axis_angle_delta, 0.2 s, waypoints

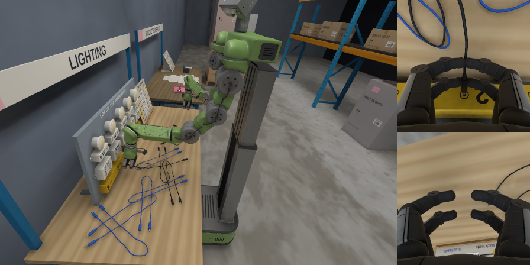R 271 -485 919, 0 0 -100, 18 98 0, 22, tips 18 -19 131, 18 19 131, -18 19 131, -18 -20 131. L 571 189 837, 14 0 -99, 0 100 0, 0, tips 18 7 131, 18 -5 131, -18 -10 130, -18 13 130. Base. Camera 239 1014 1636, -5 -84 -54, -100 0 10

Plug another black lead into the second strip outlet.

right position: 0.0 0.0 0.0; gripper: 2.2; thumb: 0.0 0.0 0.0; index: 0.0 0.0 0.0; middle: 0.0 0.1 0.0; ring: 0.0 0.0 0.0
left position: 0.4 0.0 0.0; rotation: 0.04 0.24 -0.97 0.1; thumb: 0.0 -1.5 -1.2; index: 0.0 2.3 -1.9; middle: 0.0 2.2 -1.5; ring: 0.0 -2.2 -1.4
base: 0.0 0.0 0.0
